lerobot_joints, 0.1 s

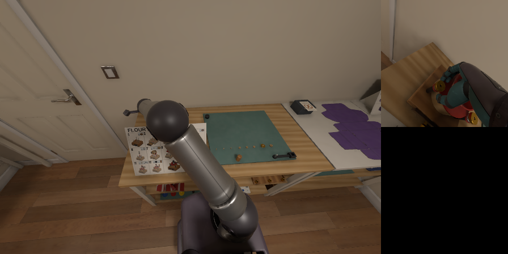R joints -48 45 -18 77 -7 26 32, 606 363 154, 0 -1 -100, 98 21 0, 37, tips 15 22 125, 23 71 125, 6 77 125, -10 40 64, -22 39 58. Torso joints 727. Base. Camera 20 150 759, 65 -5 -76, -8 -100 0
{"j1.pos": -47.7, "j2.pos": 45.4, "j3.pos": -18.1, "j4.pos": 76.8, "j5.pos": -7.1, "j6.pos": 26.0, "j7.pos": 31.9, "grip.pos": 38, "thumb_x.pos": 15.3, "thumb_y.pos": 22.3, "thumb_z.pos": 124.7, "index_x.pos": 23.3, "index_y.pos": 70.5, "index_z.pos": 125.4, "middle_x.pos": 6.0, "middle_y.pos": 77.2, "middle_z.pos": 125.2, "ring_x.pos": -9.8, "ring_y.pos": 39.5, "ring_z.pos": 63.7, "little_x.pos": -21.7, "little_y.pos": 39.2, "little_z.pos": 58.5, "t1.pos": 726.8, "forward.pos": 0.0, "left.pos": 0.0, "turn_left.pos": 0.0}

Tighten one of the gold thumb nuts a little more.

{"j1.pos": -39.8, "j2.pos": 44.0, "j3.pos": -7.9, "j4.pos": 77.4, "j5.pos": -6.5, "j6.pos": 22.8, "j7.pos": 19.0, "grip.pos": 35, "thumb_x.pos": 15.1, "thumb_y.pos": 22.5, "thumb_z.pos": 124.7, "index_x.pos": 23.3, "index_y.pos": 71.1, "index_z.pos": 125.1, "middle_x.pos": 6.1, "middle_y.pos": 72.0, "middle_z.pos": 125.0, "ring_x.pos": -9.9, "ring_y.pos": 40.1, "ring_z.pos": 65.5, "little_x.pos": -21.4, "little_y.pos": 39.3, "little_z.pos": 59.0, "t1.pos": 726.8, "forward.pos": 0.0, "left.pos": 0.0, "turn_left.pos": 0.0}
